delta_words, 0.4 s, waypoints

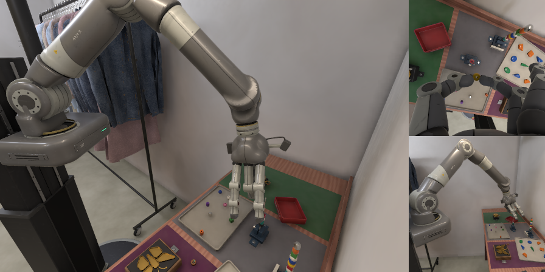R 149 377 423, 18 96 -22, -44 -13 -89, 10, tips 0 -19 157, 30 114 165, 0 15 160, -30 113 166. Base. Camera 1431, 0 42 91, 100 0 0

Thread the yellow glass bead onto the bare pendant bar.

R right 20 up 8 near 5 ccw 3 close 3t500501500i500500500m500498499r500500500 B500500500
